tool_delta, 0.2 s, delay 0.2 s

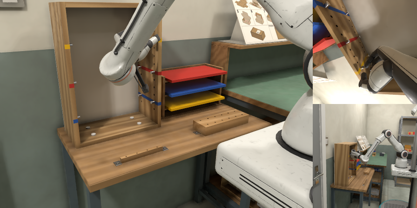R -16 106 1009, 65 -41 64, -61 22 76, 9, tips 24 45 154, 25 89 157, 9 61 103, -14 57 90, -30 56 81. Base. Camera 480, 0 35 94, 100 0 0

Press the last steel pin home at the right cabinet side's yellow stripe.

R507497514500500500499t500500500i500500500m500501502r500500504l500501502 B500500501
